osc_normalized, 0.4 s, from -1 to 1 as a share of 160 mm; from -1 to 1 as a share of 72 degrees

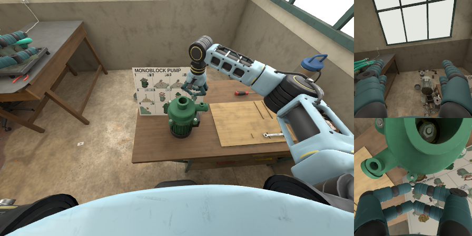R 539 -122 233, 0 0 -100, 48 87 -1, 3, tips 19 -10 109, 19 10 108, -19 7 108, -19 -7 107. L 477 426 527, 100 4 -7, 3 -99 -14, 112, tips 19 66 131, 19 -66 131, -19 -66 131, -19 66 131. Base. Camera 123 -4 675, 53 -4 -84, -8 -100 0

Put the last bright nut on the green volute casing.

[0.000, -0.006, -0.003, 0.000, 0.000, 0.000, 1.00, 0.000, 0.000, 0.000, 0.000, 0.000, 0.000, 0.000, 0.000, 0.000, 0.000, 0.000, 0.000, 0.000, 0.000, 0.000, 0.000, 0.000, 0.000, -1.00, 0.000, 0.000, 0.000, 0.000, 0.000, 0.000, 0.000, 0.000, 0.000, 0.000, 0.000, 0.000, 0.000, 0.000, 0.000]
